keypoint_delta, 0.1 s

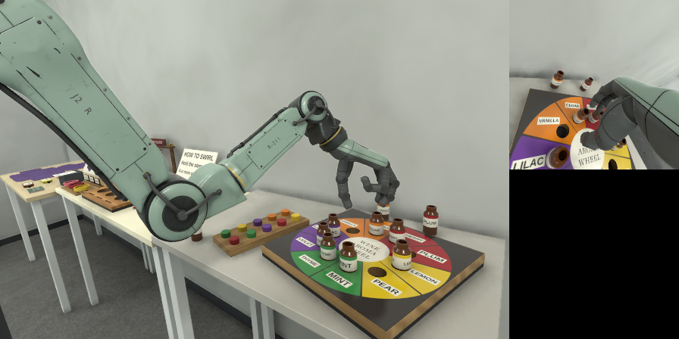R 244 258 637, 5 100 0, 100 -5 0, 59, tips 20 17 149, 31 95 150, 8 95 150, -13 48 80. Base. Camera 384, -2 24 97, 100 8 0

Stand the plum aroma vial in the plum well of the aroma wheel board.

R544500510507504496514496509t500500500i500500500m500500500r500500500
